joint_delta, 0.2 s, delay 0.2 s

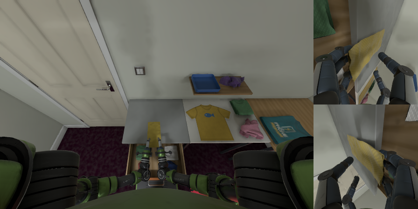R joints -75 -18 71 -108 -76 -46, 348 -17 838, 81 15 -56, -57 -1 -82, 59, tips 0 -38 145, 12 38 146, -12 38 146. L joints -73 -22 74 -109 -76 -44, 344 62 837, 82 -12 -56, 57 0 82, 60, tips 0 39 145, 12 -38 147, -12 -38 146. Torso joints 765. Base. Head 0 55. Camera 103 0 1760, 57 0 -82, 0 -100 0

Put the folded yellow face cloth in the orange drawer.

R490505484504490508486t500508500i500492500m500492500 L486506484507486507486t500492500i500508500m500508500 B500500500
